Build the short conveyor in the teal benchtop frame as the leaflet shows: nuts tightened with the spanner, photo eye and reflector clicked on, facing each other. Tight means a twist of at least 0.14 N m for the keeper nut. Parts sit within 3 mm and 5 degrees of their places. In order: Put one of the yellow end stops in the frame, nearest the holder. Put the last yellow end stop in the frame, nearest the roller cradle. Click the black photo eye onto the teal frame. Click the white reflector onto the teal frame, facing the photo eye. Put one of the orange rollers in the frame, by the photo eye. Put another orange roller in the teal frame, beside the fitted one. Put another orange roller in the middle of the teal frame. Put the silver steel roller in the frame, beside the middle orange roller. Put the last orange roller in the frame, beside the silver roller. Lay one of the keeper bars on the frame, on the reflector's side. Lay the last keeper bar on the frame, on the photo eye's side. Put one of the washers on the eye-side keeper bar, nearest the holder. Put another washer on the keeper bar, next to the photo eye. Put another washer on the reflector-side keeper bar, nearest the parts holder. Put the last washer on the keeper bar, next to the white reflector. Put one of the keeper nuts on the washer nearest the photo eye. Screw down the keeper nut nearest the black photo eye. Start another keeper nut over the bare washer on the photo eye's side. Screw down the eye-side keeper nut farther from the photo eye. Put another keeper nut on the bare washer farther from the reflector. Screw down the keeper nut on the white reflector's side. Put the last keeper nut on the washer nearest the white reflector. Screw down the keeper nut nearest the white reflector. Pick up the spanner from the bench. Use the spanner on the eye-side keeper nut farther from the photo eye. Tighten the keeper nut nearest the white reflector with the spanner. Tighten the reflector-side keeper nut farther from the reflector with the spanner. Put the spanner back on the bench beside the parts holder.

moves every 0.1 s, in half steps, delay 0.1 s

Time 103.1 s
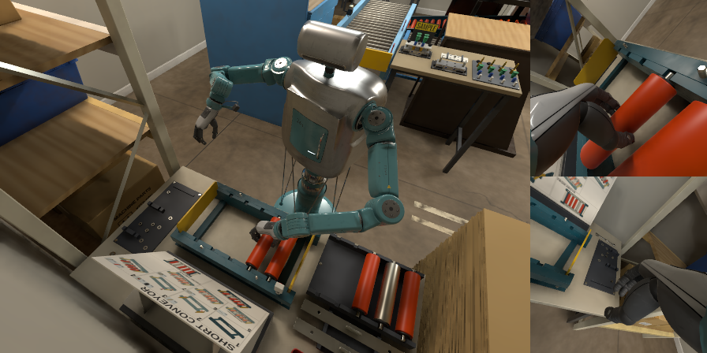C550 R442677453501600501423501436034t515523624i521571625m504572625e449652537 L502719358494599491588500452044t515482624i520424625m504423625e595669360

Lt500501500i500498500m500498500
Lt500501500i500498500m500498500
Lt500502500i500498500m500498500
Lt500509500i500493500m500493500
Lt500508500i500492500m500492500
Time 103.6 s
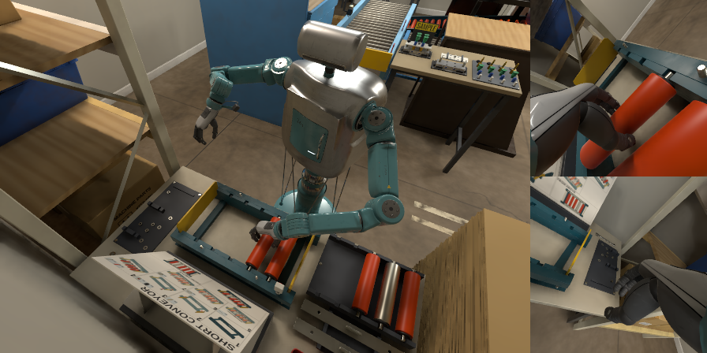C550 R442678453501600501423501436034t515523624i521571625m504572625e449653537 L502719358495599491588500452050t515485625i520421626m504420625e595669360

Lt500505500i501495500m500495500
Lt500500499i501500500m501500500
L500494500t500499500
L500470500t500499500
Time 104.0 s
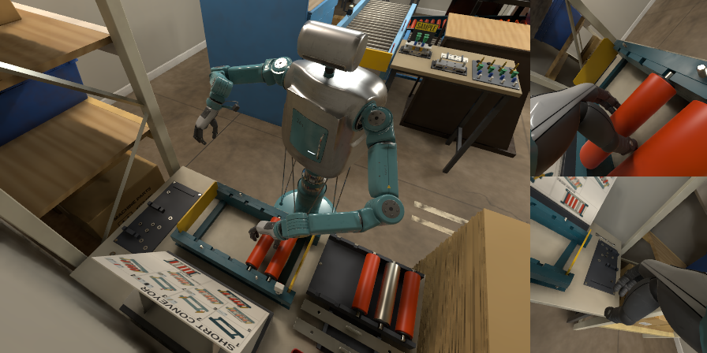C550 R442677453501600501423501436034t515523624i521571625m504572625e449652537 L502719358495599491588500452063t515492624i521414626m504414625e595669360

L503442500t500501500i500499500m500499500
L518420493
L539412484499500498500
L568430476498500494500t500501500
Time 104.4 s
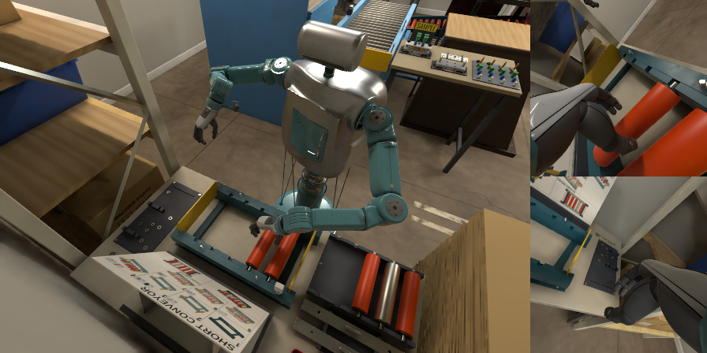C550 R442678453501600501423501436034t515523624i521571625m504572625e449652537 L504708357494599490588500452062t515492624i521415626m504414625e596665358

L590452468498500491500
L602470461498500491500
L604474460497500493500e585458503
L605480461495500491500e580452507
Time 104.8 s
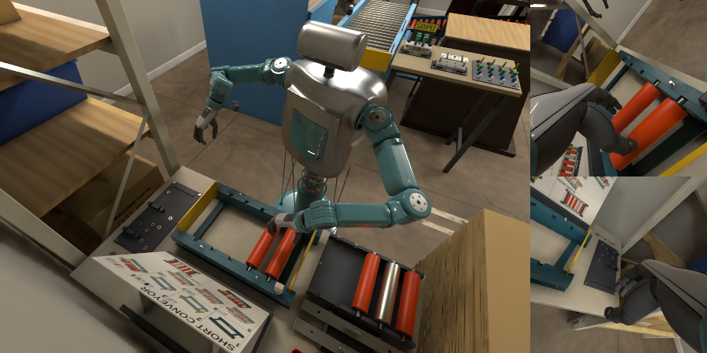C550 R442677453501600501423501436034t515523624i521571625m504572625e449652537 L521697351499599488588495452063t515493624i521414626m504414625e610657356

L605488461497500490500e578458514
L607498460498500491500
L607508460498500491500
L605520461495500491500
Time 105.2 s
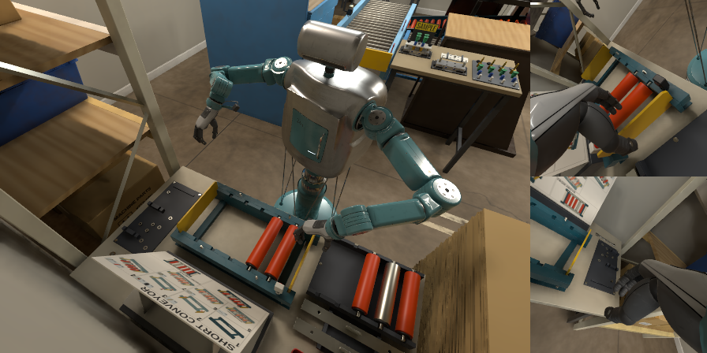C550 R442678453501600501423501436034t515523624i521571625m504572625e449652537 L544694342505599485587489452063t515493624i521414626m504414625e627648359

L602530461495498491500
L601536462497498490500
L601536462497500490500
L601536462495500491500
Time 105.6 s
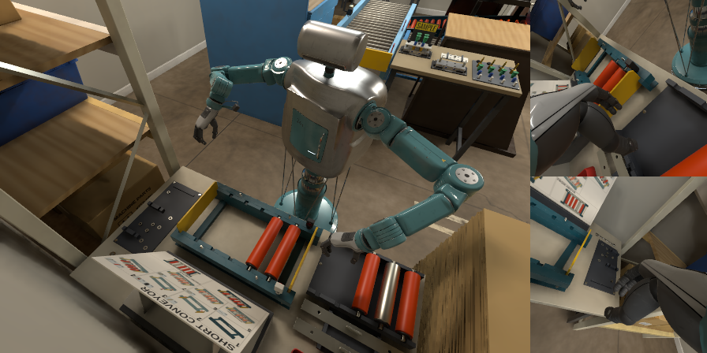C550 R442677453501600501423501436034t515523624i521571625m504572625e449652537 L566700334511598483587482453063t515493624i521414626m504414625e640640364

L598538462497500493500
L586542469497500493500
L565544476498500494500
L537540485
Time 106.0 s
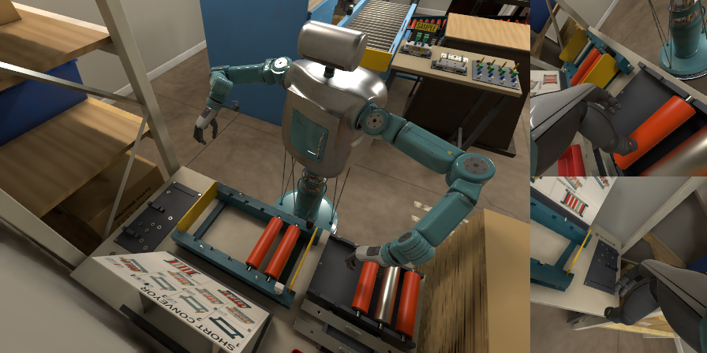C550 R442677453501600501423501436034t515523624i521571625m504572625e449652537 L586708326516597480585476454063t515493624i521414626m504414625e645634368

L513534494
L500520500
hold
hold
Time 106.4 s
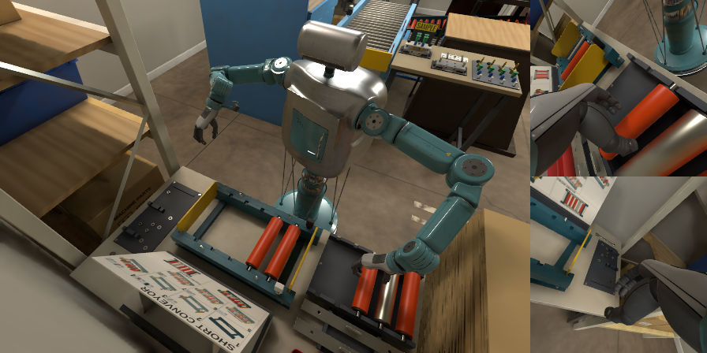C550 R442678453501600501423501436034t515523624i521571625m504572625e449652537 L591715324517596480585475454063t515493624i521414626m504414625e645635368

L500500500
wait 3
L500520500499498498500
L500538500
L500546500
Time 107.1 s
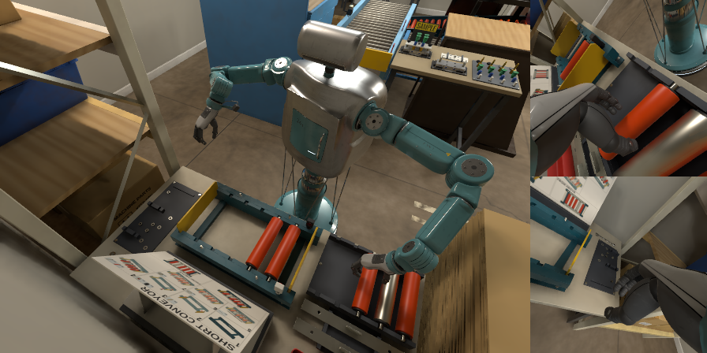C550 R442677453501600501423501436034t515523624i521571625m504572625e449652537 L591716325518596480585474454063t515493624i521414626m504414625e645635368

L502542499t500497500i500502500m500503500
L500536500t500494500i500504500m500505500
L500530500i500504500m500505500
L500518500t500495500i500504500m500505500
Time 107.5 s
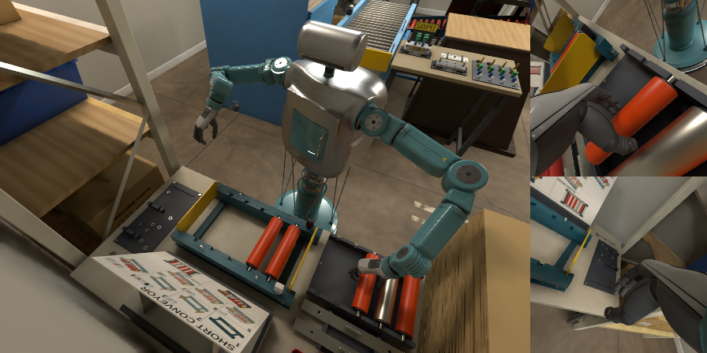C550 R442677453501600501423501436034t515523624i521571625m504572625e449652537 L591725324518596480585474455059t515490624i521416626m504416625e643639366

Lt500496500i500505500m500505500
Lt500496500i500505500m500505500
Lt500496500i500505500m500501500
Lt500496500i500501500
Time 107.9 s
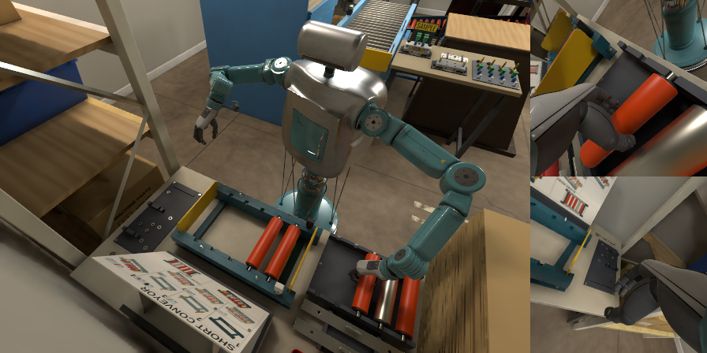C550 R442677453501600501423501436034t515523624i521571625m504572625e449652537 L591727324518596479585474455048t515485624i521421626m504421626e642640366

Lt500493499i500505499m500504499
Lt502477495i499516497m500510497
Lt503463488i499526493m500515495
Lt504460486i499528492m500516495
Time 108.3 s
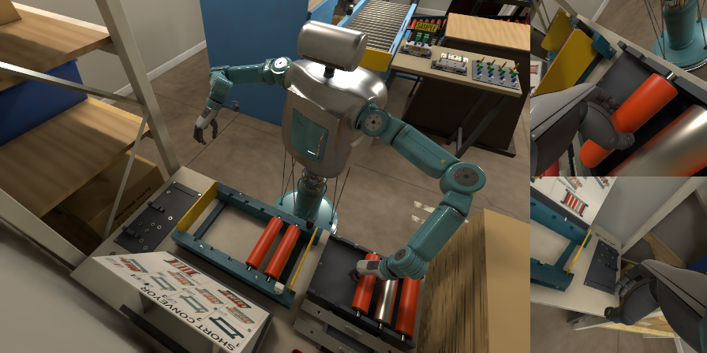C550 R442677453501600501423501436034t515523624i521571625m504572625e449652537 L591727324518596479585474455044t515482624i521423625m504422625e642640366

Lt504459486i499529492m500517496
hold
hold
Lt504459485
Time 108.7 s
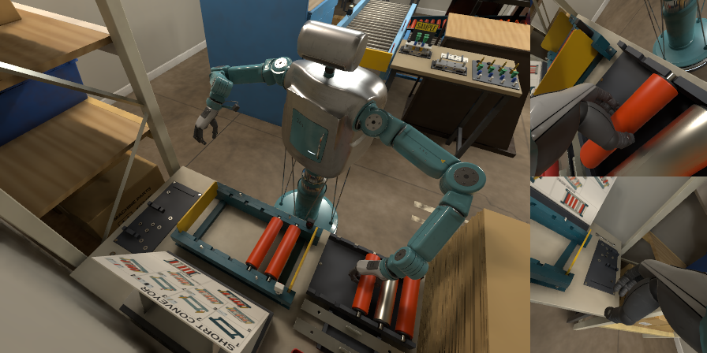C550 R442677453501600501423501436034t515523624i521571625m504572625e449652537 L591727324518596479585474455043t515482624i521424625m504424625e642640366

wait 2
L498474501
L494450502
L472434510
L449434520503500503500
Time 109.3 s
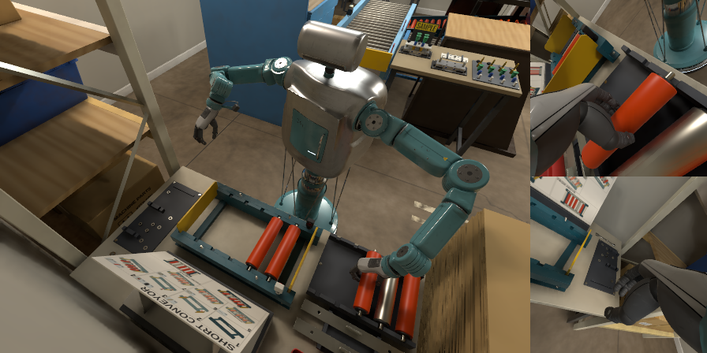C550 R442677453501600501423501436034t515523624i521571625m504572625e449652537 L590721325519596479585474455043t515482624i521424625m504424625e644638367

L427440531504500505500
L412444535502500506500
L405448538503500507500
L405448538503500507500
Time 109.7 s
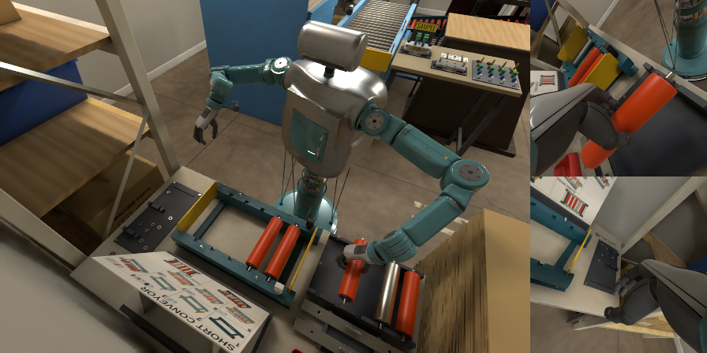C550 R442677453500600501423501436034t515523624i521571625m504572625e449652537 L574709331515597481586477454043t515482624i521424625m504424625e642638366

L405448538503500507500
L405446538503500507500e451530475
L405446538505500506500e446526474
L405450538504500505500
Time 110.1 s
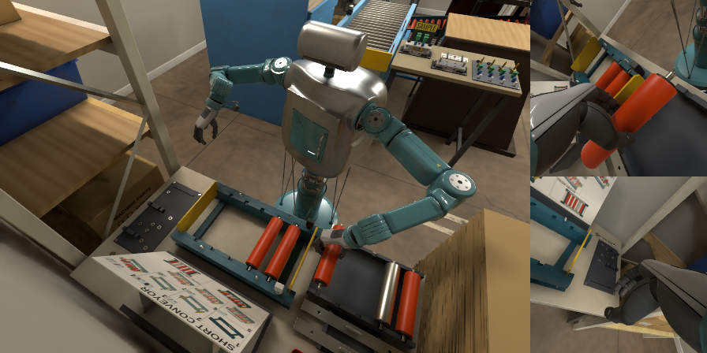C550 R442677453500600501423501436034t515523624i521571625m504572625e449652537 L554699339511598484587483454043t515482624i521424625m504424625e635645362

L401464539502500506500
L397478542503500507500
L397494542503500507500
L397506542503500507500
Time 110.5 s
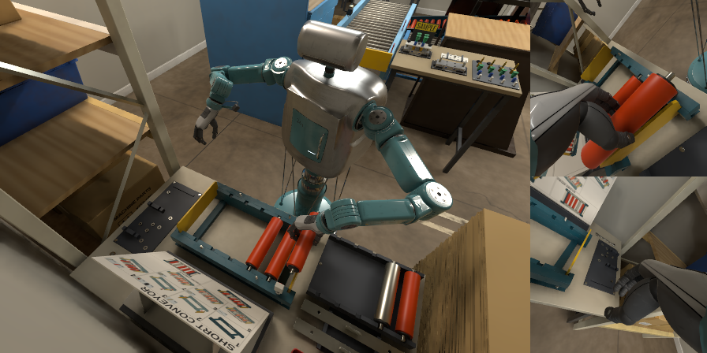C550 R442678453500600501423501436034t515523624i521571625m504572625e449652537 L533692348507599486588488454043t515482624i521424625m504424625e620651357

L396514543503500507500t502459485
L397520542503500507500
L397522542503500507500
L399522540503500507500
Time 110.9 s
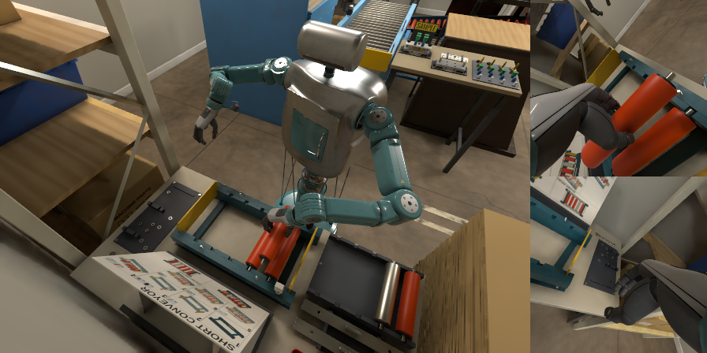C550 R442678453500600501423501436034t515523624i521571625m504572625e449652537 L511696357502599489588493453043t514482624i521424625m504423625e601658355

L399526540502502509500
L405532538502500509500e423518519
L427544531502500506500
L451552519501500504500
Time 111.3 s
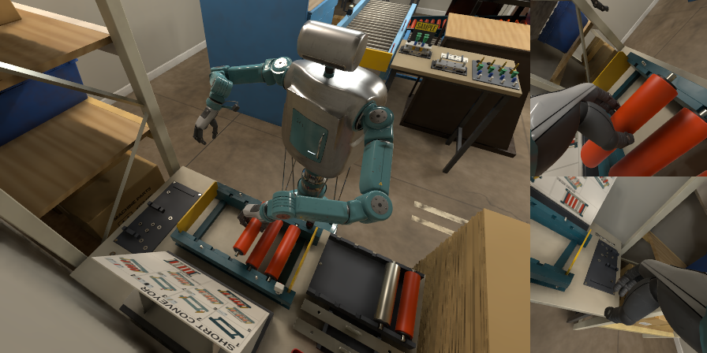C550 R442678453501600501423501436034t515523624i521571625m504572625e449652537 L490703365498600492588498453043t514482624i521424625m503423625e583664359

L476548509
L493534503
L500518500
hold
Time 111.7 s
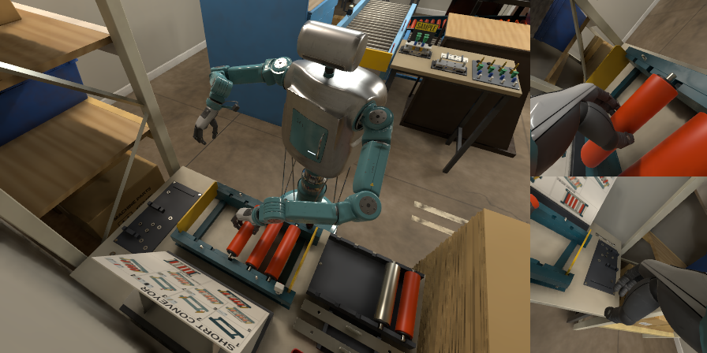C550 R442677453501600501423501436034t515523624i521571625m504572625e449652537 L485713367497600492588499453043t514482624i521424625m504423625e577668362

hold
hold
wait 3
L501500502498500501500
L503504500497500503500
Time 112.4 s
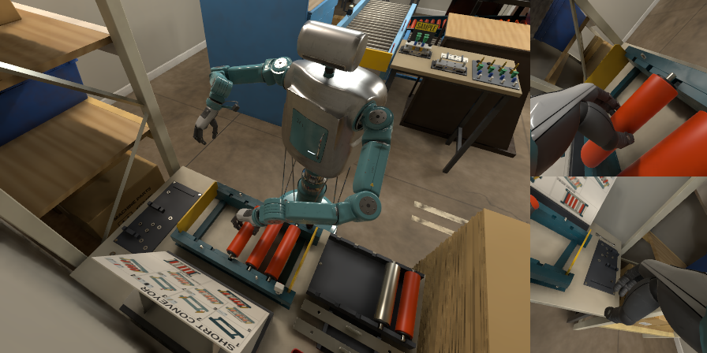C550 R442678453501600501423501436034t515523624i521571625m504572625e449652537 L485713367496600492588500453043t514482624i521424625m504423625e578668362

L504508502497500503500
L503508500
L501508502498498501500
L500508500
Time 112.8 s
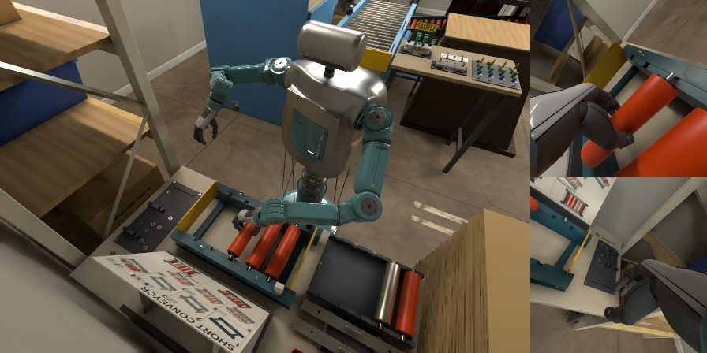C550 R442678453501600501423501436034t515523624i521571625m504572625e449652537 L486715367495599490588500453043t514482624i521424625m504423625e579669362

L500508500500500500500
L500508500
L498508501
L500508500
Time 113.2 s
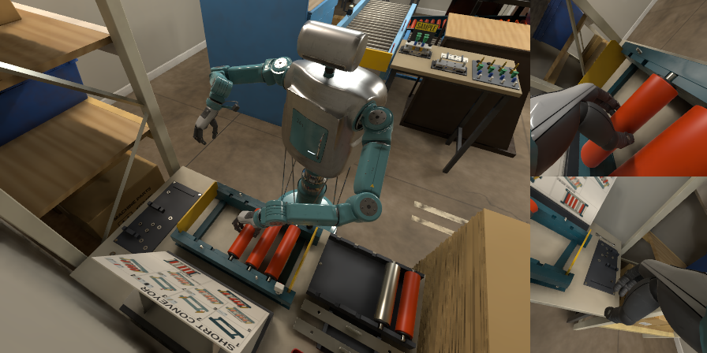C550 R442678453501600501423501436034t515523624i521571625m504572625e449652537 L486718367495599490588500453043t514482624i521424625m504423625e579670363

L500508500
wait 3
L501502502t502472492i500518496m501510497
Lt500493499i500504499m500503499
Lt500501500i500499500m500499500
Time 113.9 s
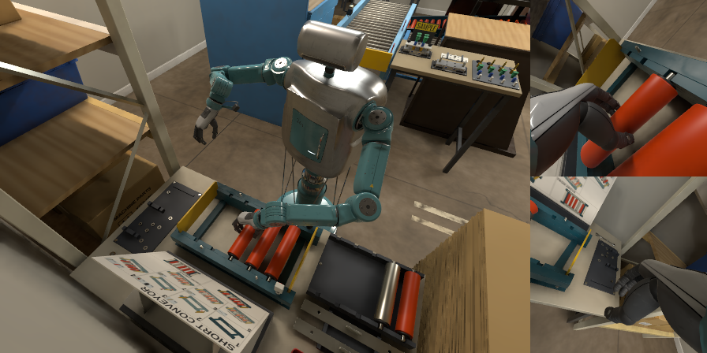C550 R442678453501600501423501436034t515523624i521571625m504572625e449652537 L485719367495599490589500454044t514483624i521424625m504423625e579671363

Lt500501500i500499500m500499500
Lt500501500i500498500m500498500
Lt500501500i500498500m500498500
Lt501508500i500493500m500493500
Lt501509500i500492500m500492500
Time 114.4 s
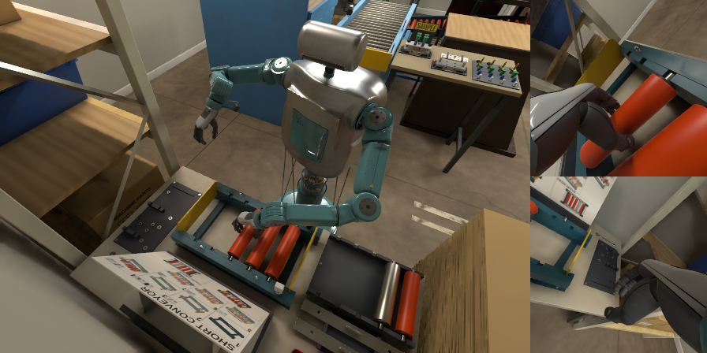C550 R442678453501600501423501436034t515523624i521571625m504572625e449652537 L486719367495599490588500453049t514485624i521421625m503421625e579671363

Lt501506500i500495500m500495500
Lt501501500i500499500m501500500
L499494498
L499470498t500498500
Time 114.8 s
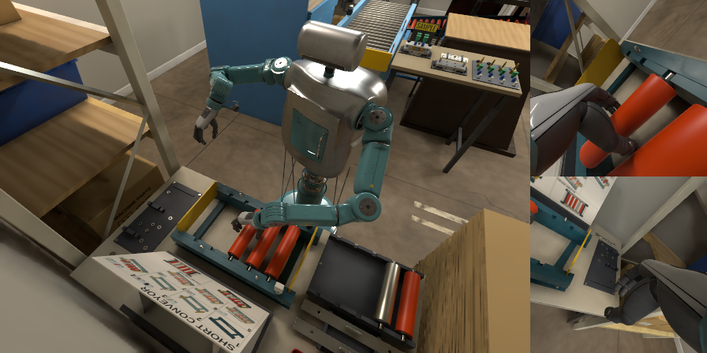C550 R442677453501600501423501436034t515523624i521571625m504572625e449652537 L486719367495599490588500453063t515492624i521415625m504414625e579671363

L503442497t500501500i500499500m500499500
L519422492
L541418485499500498500
L570440472499500496500m500499500
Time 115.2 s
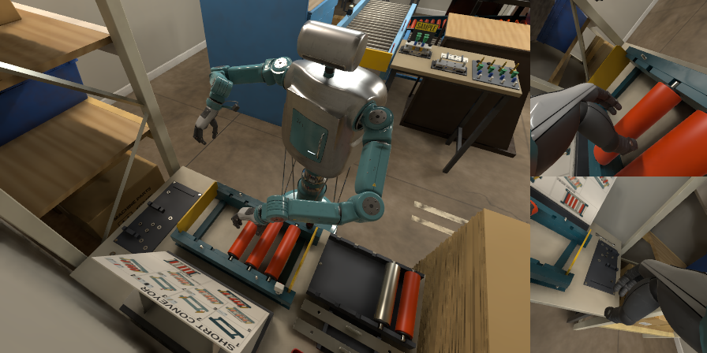C550 R442678453501600501423501436034t515523624i521571625m504572625e449652537 L487709366495599490588500453063t515492624i521414625m504415625e580667361

L592466461498500494500
L601480457499500493500e589472482
L604482457499500493500
L604482457499500493500
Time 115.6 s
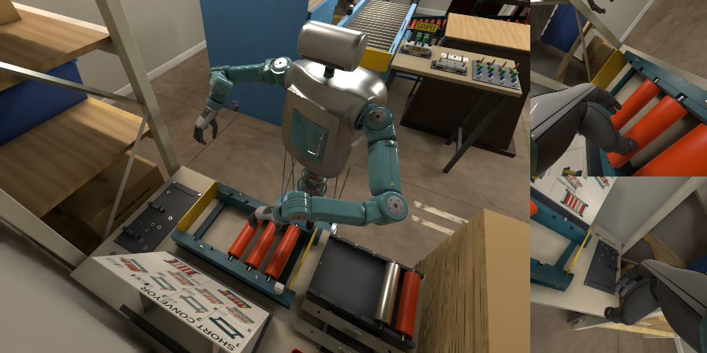C550 R442677453501600501423501436034t515523624i521571625m504572625e449652537 L505699359498599488589496454064t515493624i521414625m504414625e596661356

L604484457498502491500
L603484456498502491500
L604486457498500494500
L604490457498500494500
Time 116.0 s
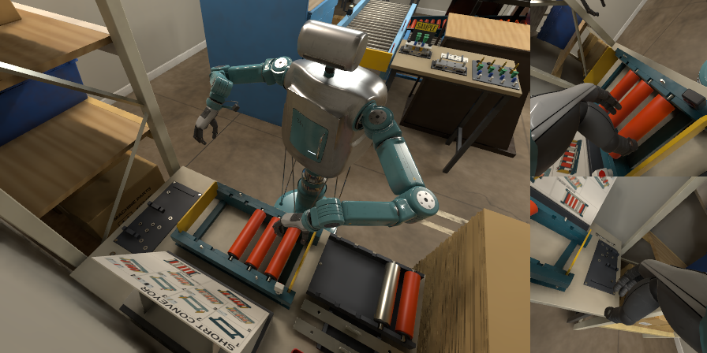C550 R442678453501600501423501436034t515523624i521571625m504572625e449652538 L527696350503599486588491453064t515493624i521414625m504414625e614655356

L604496457499500493500
L603504456499500493500
L603514456497500493500
L601520457497500493500
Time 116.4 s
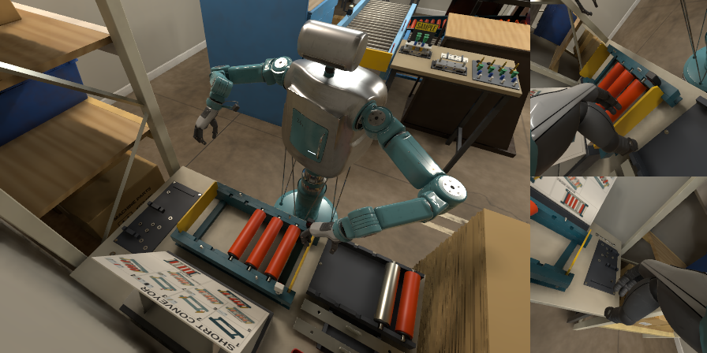C550 R442678453501600501423501436034t515523624i521571625m504572625e449652538 L549695340507599485587487453064t515493624i521414625m504414625e631647360

L601524457497500493500
L601528457498500494500
L603528458499500493500
L603528458498500491500
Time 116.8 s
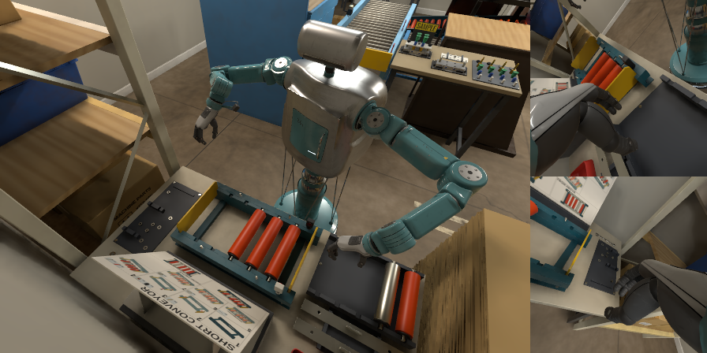C550 R442677453501600501423501436034t515523624i521571625m504572625e449652538 L571699331511598483587482453064t515493624i521414625m504414625e642638365

L601526457497500493500
L601526457498500494500
L598528459498500494500
L585532465498500494500
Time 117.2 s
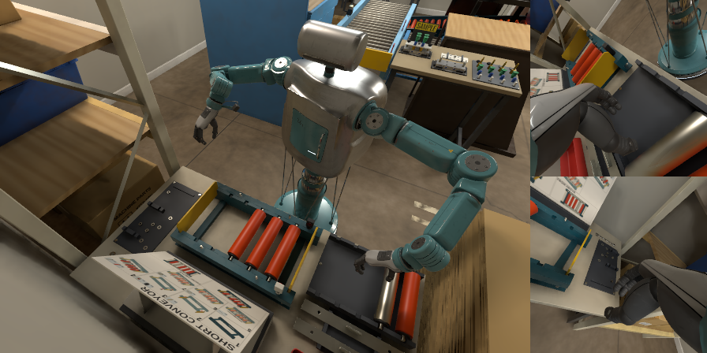C550 R442677453501600501423501436034t515523624i521571625m504572625e449652538 L592705322515597482586478454064t515493624i521414625m504414625e646632369

L565536473498500494500
L537538485
L513534494
L502520499
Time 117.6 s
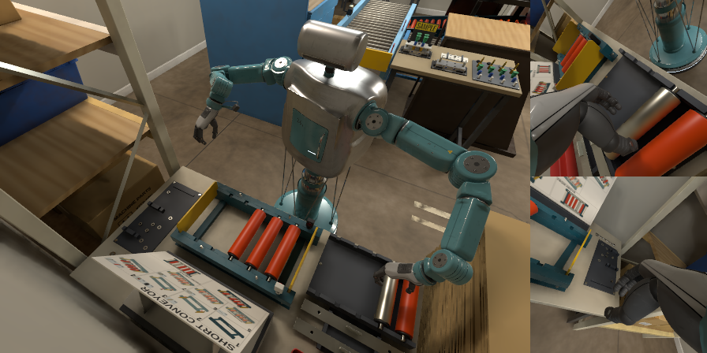C550 R442677453501600501423501436034t515523624i521571625m504572625e449652538 L607712316518596481585475454064t515493624i521414625m504414625e646633369

hold
hold
L500500500
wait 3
L498520501
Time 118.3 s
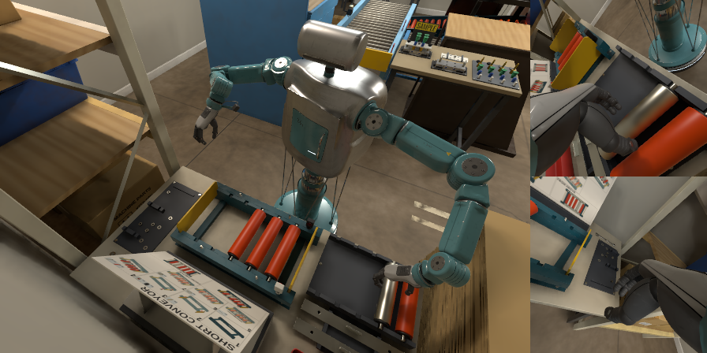C550 R442677453501600501423501436034t515523624i521571625m504572625e449652537 L607715316519596480585474454064t515493624i521414625m504414625e646634368

L498538501498498501500
L498548501
L500544500t500497500i500503500m500503500
L500538500t500495500i500505500m500505500
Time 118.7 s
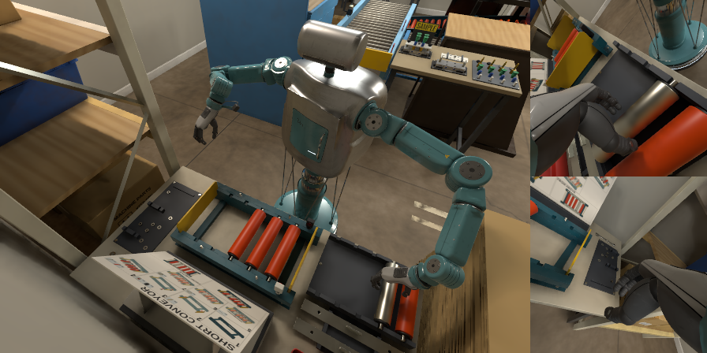C550 R442677453501600501423501436034t515523624i521571625m504572625e449652537 L607721316518596480585474455064t515493624i521414625m504414625e645636368

L500530500m500505500
L500518500t500495500i501505500m500505500
Lt500496500i501505500m500505500
Lt500496500i500505500m500505500
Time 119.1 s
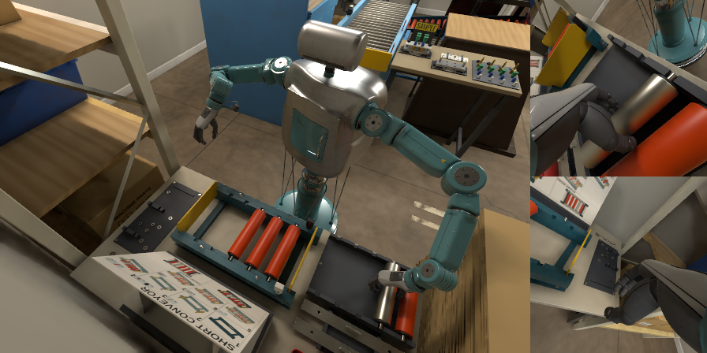C550 R442677453501600501423501436034t515523624i521571625m504572625e449652537 L607728316518596480585474455054t515488624i521419625m504419625e643640366

Lt500496500i500505500m500505500
Lt500501500i500505500m500502500
Lt500493499m500503499
Lt502476495i499514497m500508498
Lt503461488i499523493m500513496
Lt504459486i499527492m500515495
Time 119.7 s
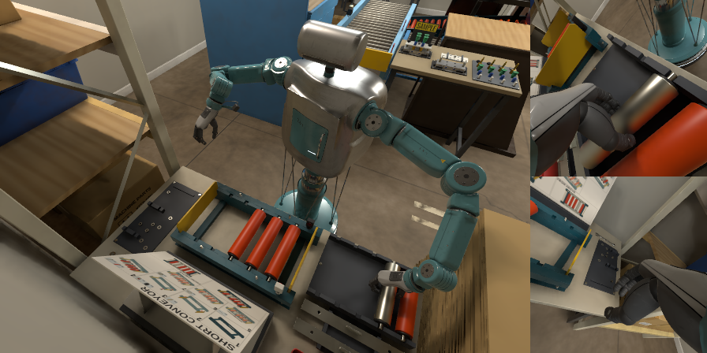C550 R442677453501600501423501436034t515523624i521571625m504572625e449652537 L607728316518596480585474455045t515484624i521424626m504424625e643640366

Lt504458485i499529491m500517495
hold
hold
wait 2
L500474500
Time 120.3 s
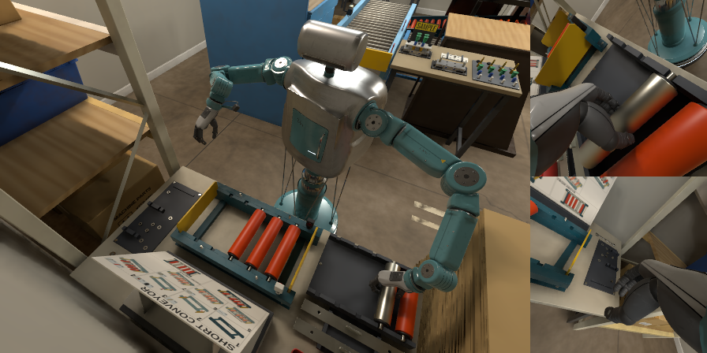C550 R442677453501600501423501436034t515523624i521571625m504572625e449652537 L607728316518596480585474455043t515482624i521425625m504424625e643640366

L498450501
L490436503
L478434510
L452440521501500502500
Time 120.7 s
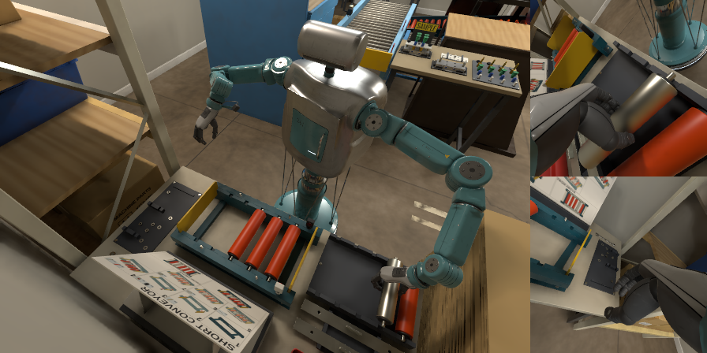C550 R442677453500600501423501436034t515523624i521571625m504572625e449652537 L605719317518596480585474455043t515482624i521425625m504424625e645636368

L427448531503500503500
L411458539504500505500
L406462540502500506500
L405464541502500506500
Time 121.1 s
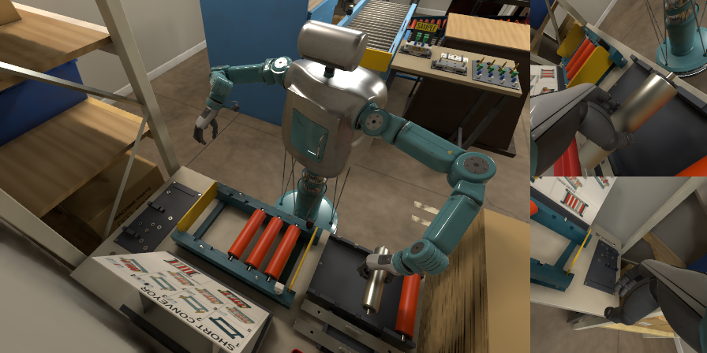C550 R442677453501600501423501436034t515523624i521571625m504572625e449652537 L590709323516597481586477454043t515482624i521425625m504424625e646633368

L405464541502500506500
L403464542504500505500
L405464541504500505500
L405464541502500506500e460532476
